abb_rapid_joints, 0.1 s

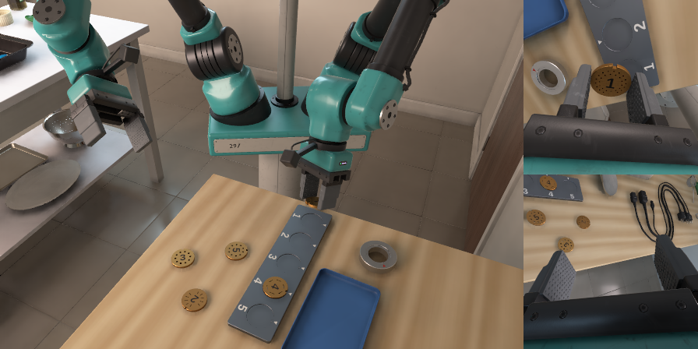R joints 16 9 112 69 27 28, 563 -346 249, 77 41 -49, 64 -49 60, 94. L joints -18 37 108 139 -26 -11, 558 0 95, 31 -13 -94, -84 -49 -21, 44. Camera 1143 -145 637, -77 5 -63, 6 100 0
T_ROB_R: MoveAbsJ [15.7,9.2,111.7,68.8,26.7,27.7], vmax, fine, tool0;
T_ROB_R: g_MoveTo 94.0;
T_ROB_L: MoveAbsJ [-18.1,36.9,108.2,139.3,-26.4,-11.0], vmax, fine, tool0;
T_ROB_L: g_MoveTo 43.8;

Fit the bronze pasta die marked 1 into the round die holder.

T_ROB_L: MoveAbsJ [-14.4,36.6,106.4,140.0,-27.5,6.6], vmax, fine, tool0;
T_ROB_L: g_MoveTo 33.6;
